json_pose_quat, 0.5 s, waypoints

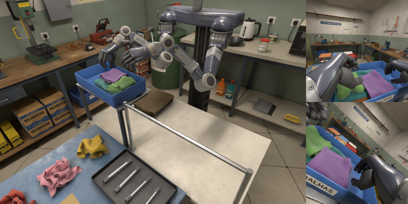R 620 -220 390, 36 2 -93, 93 6 36, 24, tips 15 28 124, 21 66 125, 4 67 125, -13 67 122, -28 69 109. L 607 -40 464, 31 -69 -66, -93 -6 -37, 28, tips 15 -26 124, 21 -68 125, 4 -69 125, -12 -69 122, -27 -71 109. Base. Camera 1131 719 845, -55 -60 -58, -71 70 -5
{"right": {"position": [0.620, -0.220, 0.390], "rotation": [0.127, 0.673, 0.716, 0.134], "gripper": 0.024, "thumb": [0.015, 0.028, 0.124], "index": [0.021, 0.066, 0.125], "middle": [0.004, 0.067, 0.125], "ring": [-0.013, 0.067, 0.122], "little": [-0.028, 0.069, 0.109]}, "left": {"position": [0.607, -0.040, 0.464], "rotation": [0.131, 0.613, -0.673, 0.392], "gripper": 0.028, "thumb": [0.015, -0.026, 0.124], "index": [0.021, -0.068, 0.125], "middle": [0.004, -0.069, 0.125], "ring": [-0.012, -0.069, 0.122], "little": [-0.027, -0.071, 0.109]}, "base": [0.000, 0.000, 0.000]}

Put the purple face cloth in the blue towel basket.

{"right": {"position": [0.617, -0.233, 0.408], "index": [0.021, 0.067, 0.126], "little": [-0.027, 0.068, 0.109]}, "left": {"thumb": [0.015, -0.025, 0.124]}}
